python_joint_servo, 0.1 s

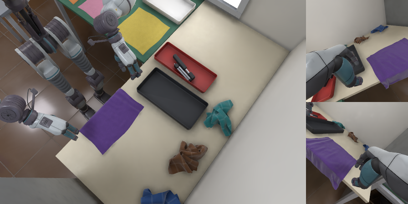R joints -21 62 -18 139 1 -47 52, 359 -246 92, 17 5 -98, 95 25 18, 42, tips 21 27 153, 30 90 155, 6 89 155. L joints 14 58 -55 142 -6 -71 77, 379 144 115, 15 -13 -98, -99 2 -16, 49, tips 21 -23 153, 30 -93 154, 6 -93 155. Torso joints 569. Base. Camera 784 -165 1047, -22 27 -94, 77 63 0
right.servo_j([-0.367, 1.076, -0.319, 2.432, 0.024, -0.827, 0.911])
right.gripper.move(0.042)
right.move_thumb(0.021, 0.027, 0.153)
right.move_index(0.030, 0.090, 0.155)
right.move_middle(0.006, 0.089, 0.155)
left.servo_j([0.243, 1.016, -0.968, 2.480, -0.113, -1.231, 1.352])
left.gripper.move(0.049)
left.move_thumb(0.021, -0.023, 0.153)
left.move_index(0.030, -0.093, 0.154)
left.move_middle(0.006, -0.093, 0.155)
torso.move(0.569)
base.move(0.000, 0.000, 0.000)

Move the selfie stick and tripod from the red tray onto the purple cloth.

right.servo_j([-0.287, 1.073, -0.334, 2.435, 0.101, -0.917, 0.900])
right.move_middle(0.006, 0.090, 0.155)
left.servo_j([0.293, 1.001, -0.919, 2.480, -0.010, -1.355, 1.348])
left.gripper.move(0.051)
left.move_thumb(0.021, -0.022, 0.153)
left.move_index(0.030, -0.094, 0.154)
left.move_middle(0.006, -0.094, 0.155)
